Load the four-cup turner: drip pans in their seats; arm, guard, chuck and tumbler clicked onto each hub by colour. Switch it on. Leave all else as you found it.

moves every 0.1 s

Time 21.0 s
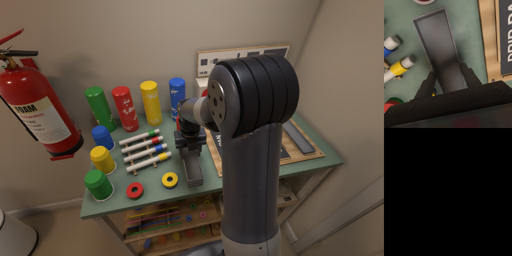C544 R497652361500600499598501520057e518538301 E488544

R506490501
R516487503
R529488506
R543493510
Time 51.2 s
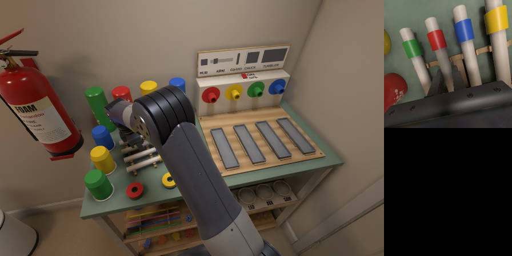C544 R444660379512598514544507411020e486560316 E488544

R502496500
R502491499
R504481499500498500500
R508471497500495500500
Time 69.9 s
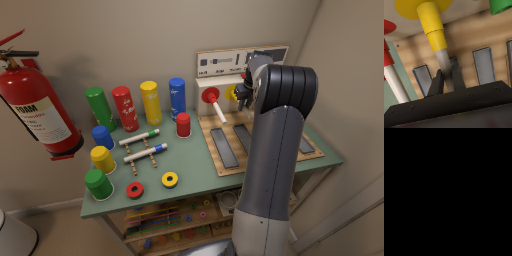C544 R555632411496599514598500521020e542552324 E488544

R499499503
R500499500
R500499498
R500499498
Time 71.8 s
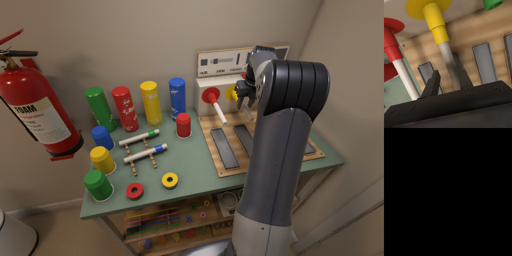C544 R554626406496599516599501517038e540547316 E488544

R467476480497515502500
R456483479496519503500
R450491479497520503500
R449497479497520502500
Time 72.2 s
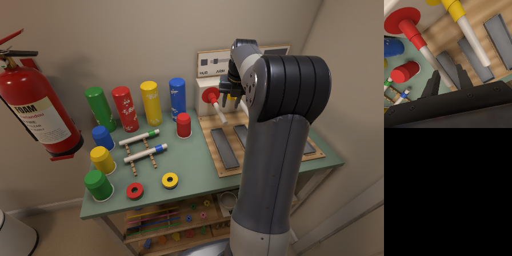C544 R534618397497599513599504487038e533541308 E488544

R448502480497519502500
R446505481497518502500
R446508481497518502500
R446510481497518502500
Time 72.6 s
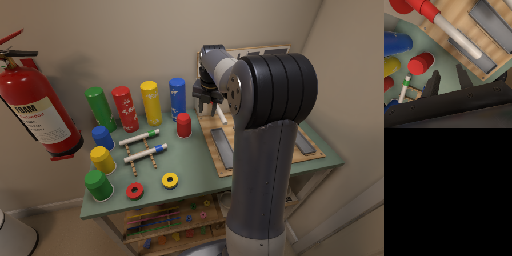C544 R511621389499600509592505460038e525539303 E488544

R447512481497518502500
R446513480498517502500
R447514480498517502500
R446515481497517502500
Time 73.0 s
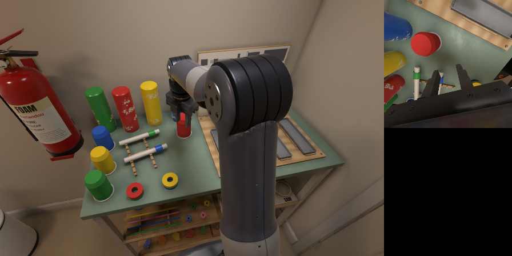C544 R487627380499600506578504438038e517539302 E488544

R447516481497517501500
R447517481498517501500
R447518481498517501500
R450518482498516501500
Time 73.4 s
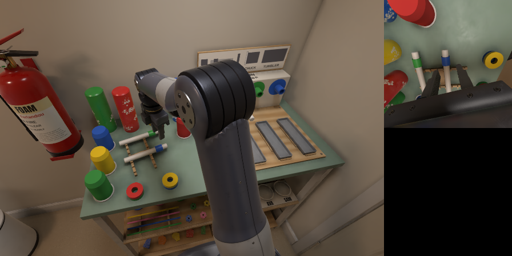C544 R464635372500600502560502420038e507543304 E488544

R457517484498514501500
R465515488498511501500
R474514491499509501500
R483511493500506501500
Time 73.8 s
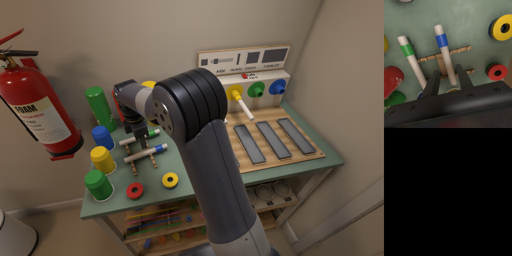C544 R450642367500600501547500412038e498547307 E488544

R492507496500503500500
R498504498499501500500
R500501499
hold
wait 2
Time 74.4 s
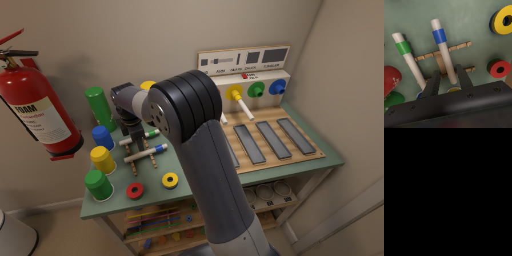C544 R448643367500600500545500411038e497548307 E488544

hold
R502499500
hold
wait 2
R501503499
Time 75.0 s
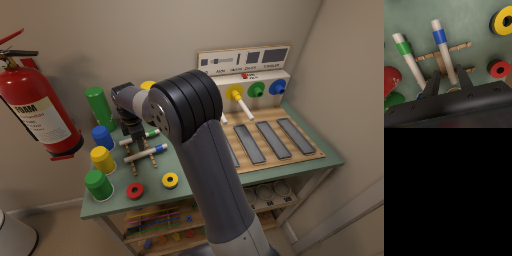C544 R448643367500600500545500411038e497548307 E488544

R502507500
R502514500
R501519500500501501500
R501524500
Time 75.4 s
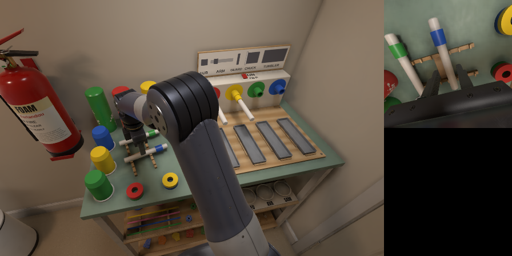C544 R449650367500600500544500410038e496550309 E488544

R501525500
R501521500
R501515500
R501508499
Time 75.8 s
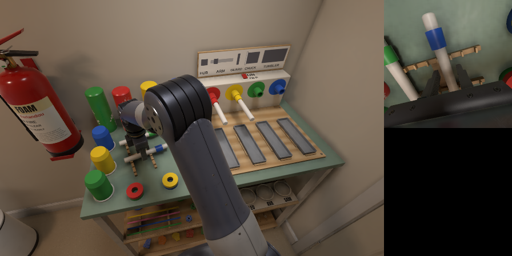C544 R449658367499600500544500410038e493553312 E488544

R501504499
R501501499
hold
hold
R501499500500500500462
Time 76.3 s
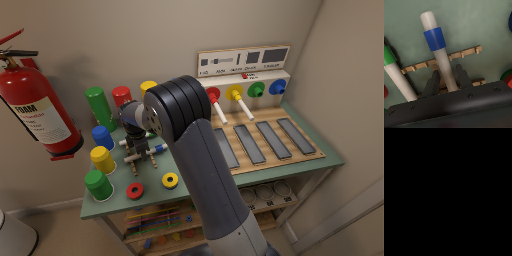C544 R449660367499600500544500410038e493553312 E488544

hold
hold
hold
hold
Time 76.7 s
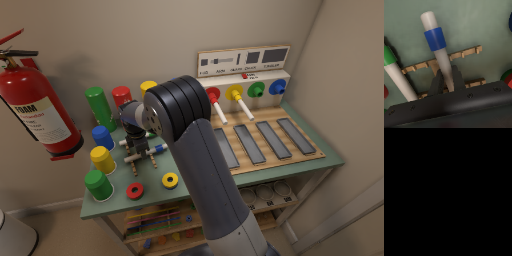C544 R449660367500600500544500410020e493553312 E488544

hold
R501498499
R502493499
R505487500501499500500
R512478502501498499500
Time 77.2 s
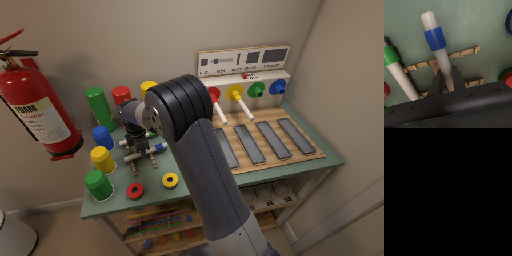C544 R450657367500600500545500411020e494552311 E488544

R521471503500496498500
R533464505500493498500
R544462508501490497500
R551464510501489496500
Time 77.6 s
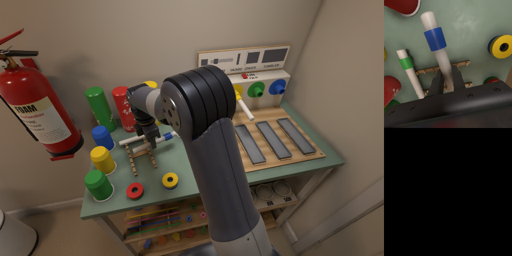C544 R462643370502600501554500416020e503545306 E488544

R554468511500488495500
R555471512500488495500
R556473512500487495500
R557476513500487495500
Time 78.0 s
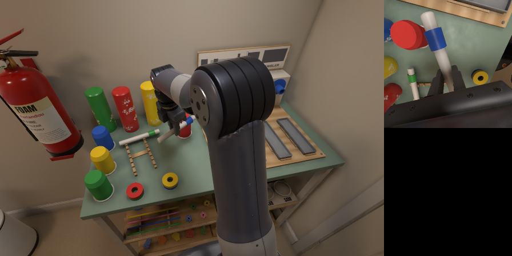C544 R486630375508600502568496427020e514540302 E488544

R558479514500487495500
R559481514500487494500
R560483514499487494500
R560486515499487494500
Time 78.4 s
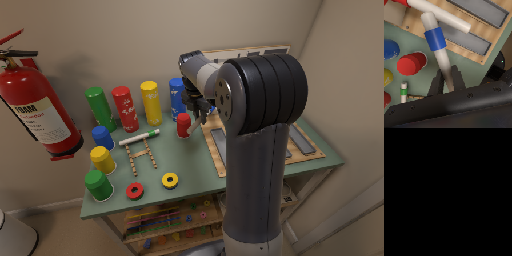C544 R511622381515599503581490442020e522538301 E488544

R560488515499487495500
R559490515499487495500
R560493516498487494500
R561495516498487494500
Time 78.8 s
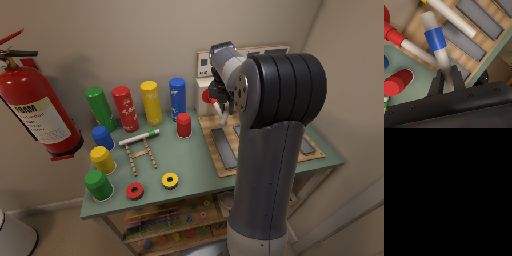C544 R537618388521598505590483459020e529539303 E488544

R561498516498487494500
R561500516498487494500
R561502516498487494500
R560504516498487494500
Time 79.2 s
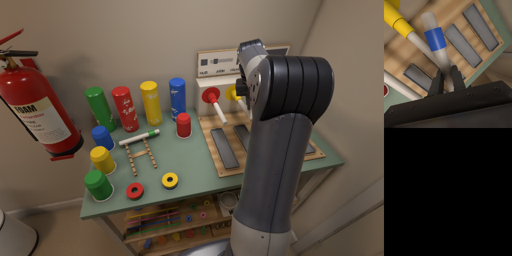C544 R563618395528596506594474478020e536542310 E488544

R560506516497487494500
R559509516497487494500
R560511515497487493500
R558513515497487494500
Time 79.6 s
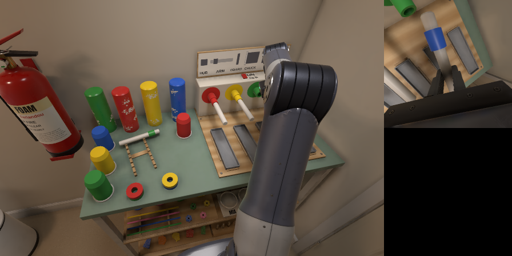C544 R586621401533594507594467495020e546549318 E488544

R556514516497487494500
R548515515497489495500
R539514514498491495500
R527512513498494496500
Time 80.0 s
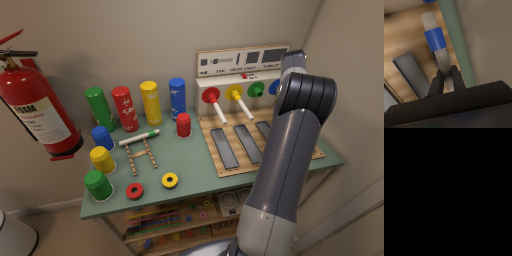C544 R610628408539592509590460515020e555559326 E488544

R519509512499496497500
R510505508500497499500
R503501504
hold
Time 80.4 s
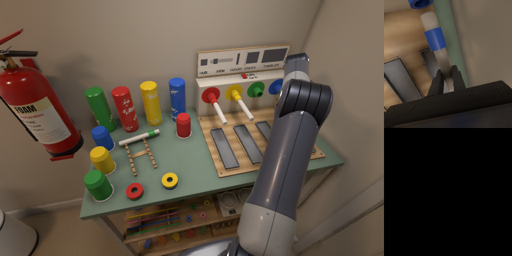C544 R615631412541591510589458520020e559564330 E488544

hold
R499499499
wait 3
R499499499
R498499499
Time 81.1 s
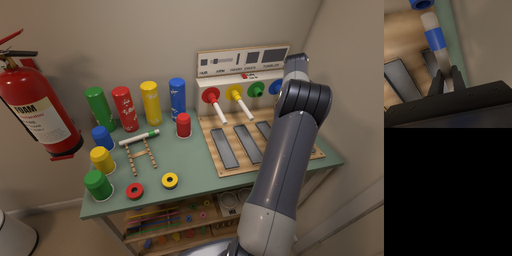C544 R615631413541591510589458520020e558564330 E488544

hold
hold
hold
R499499500499501499500
R499499502
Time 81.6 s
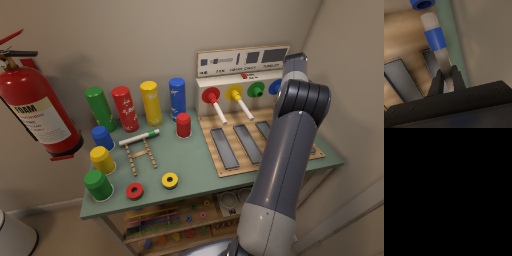C544 R614631413542591508588458519020e558564330 E488544

R498499503
R498499504
R498499504
R499499505
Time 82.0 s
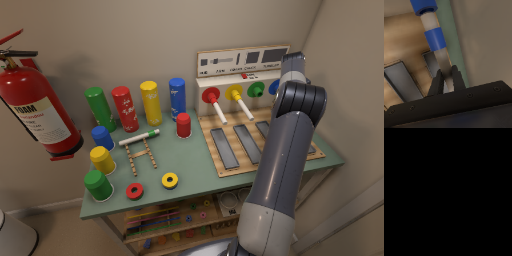C544 R614631415542591508588458519020e558566332 E488544

R498498506
R498499508
R497499510
R497499510
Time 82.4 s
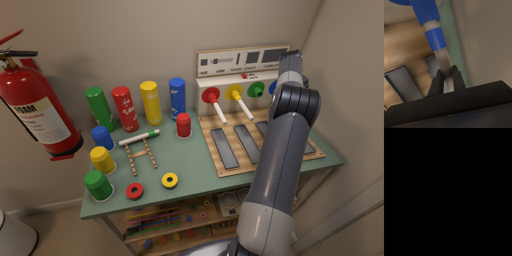C544 R613631419542591508588458519020e558570335 E488544

R497499510
R497498510
R497499509
R497499512
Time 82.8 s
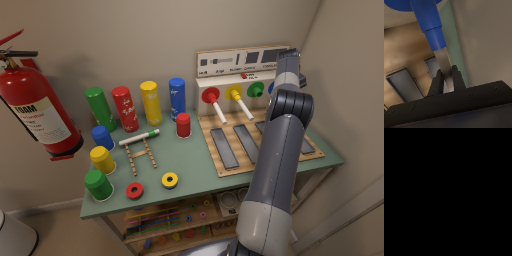C544 R613631422542591507589458520020e558575339 E488544

R496499513502500500500
R496499513
hold
hold
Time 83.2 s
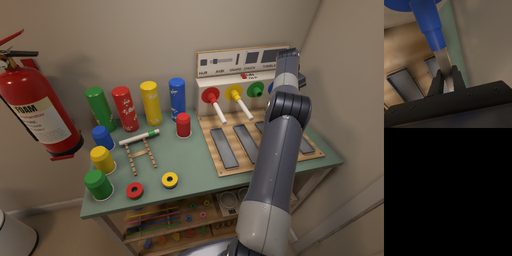C544 R613631422541591505589459519020e559578340 E488544

R497498507
R498498502
R499498499
R499497498
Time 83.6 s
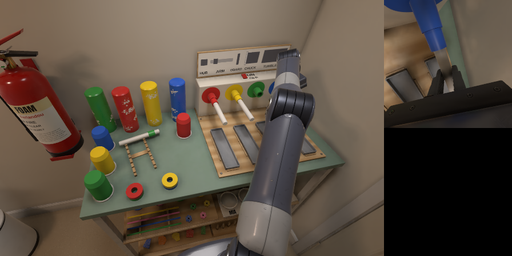C544 R613632421542591507589458519020e558575337 E488544

R498497498
R498497498
hold
hold
R499498498500500500500
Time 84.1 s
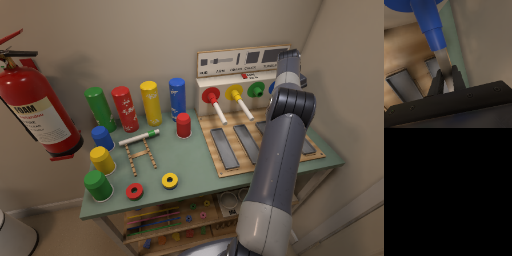C544 R613632421542591508589458519020e558574337 E488544

hold
hold
hold
R500498497500500500518
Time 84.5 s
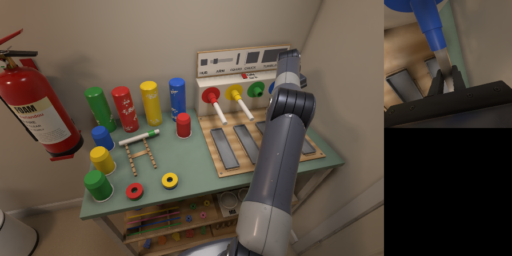C544 R613632421542591508589458519020e558574337 E488544

hold
R500499498
hold
R499497498
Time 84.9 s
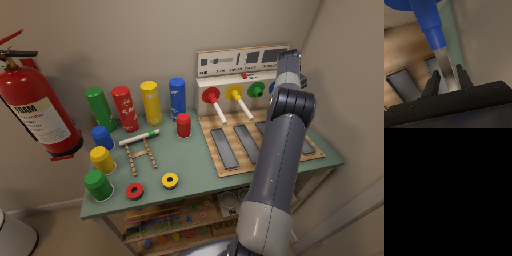C544 R613632421542591507589458519038e558574337 E488544

R496492495501500500500
R490487491502501501500
R481482488502503502500
R469479487503505503500
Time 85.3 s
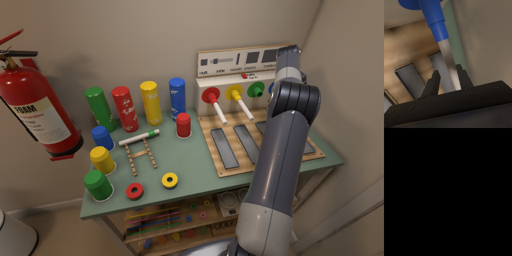C544 R607626417540591509590459515038e556567333 E488544

R456479486504508504500
R446481485504511506500
R441485486505512507500
R440489488505512507500
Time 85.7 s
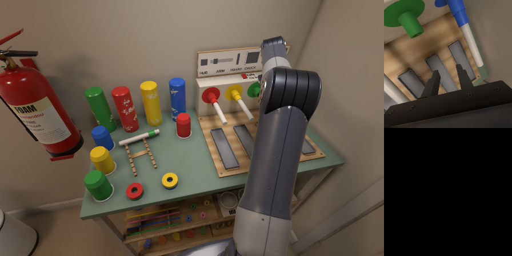C544 R584619411534593509594466498038e546555325 E488544

R439492488505512507500
R439495488504513507500
R438497488504513507500
R439499489504512507500
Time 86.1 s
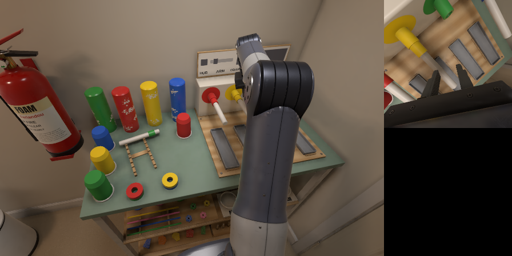C544 R557617407527596510594475478038e536548318 E488544

R439500490504512507500
R440502490503513507500
R439504490503513507500
R441505490503512507500
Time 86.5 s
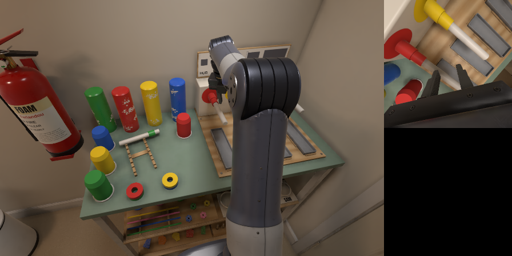C544 R531618402520597510590486459038e527545314 E488544

R441506490503512507500
R440508490503513507500
R440509490502513507500
R440510490502512507500
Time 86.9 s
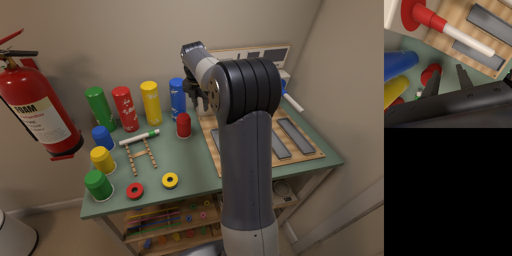C544 R508621399514598511583494444038e519544312 E488544

R441511490502512507500
R441512490502512507500
R442512491501512507500
R441514491501512507500
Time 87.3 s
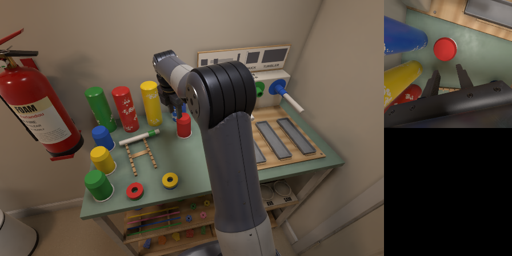C544 R479627394506599511570504428038e511546313 E488544

R442515491501512507500
R442516490501512507500
R443517490501512507500
R447518491500511506500
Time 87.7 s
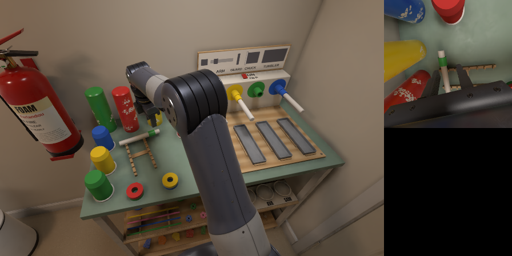C544 R457634391500599512557510418038e500551314 E488544

R454517493500509506500
R463516494500508505500
R473513495500506504500
R482510497500504503500
